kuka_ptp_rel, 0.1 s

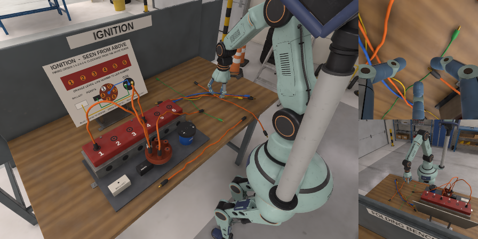R joints 26 16 117 5 41 -114, 367 -184 961, 0 0 -100, 11 99 0, 43, tips 0 -30 147, 26 15 147, -25 15 147. Torso joints 275. Base. Camera 4 669 1621, 43 -58 -69, -80 -60 1

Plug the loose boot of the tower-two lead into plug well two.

PTP_REL {A1 -0.10, A2 0.03, A3 -0.04, A4 -0.08, A5 0.01, A6 0.16}
SET_base({forward 5.8, left 8.9, turn_left 0.00})
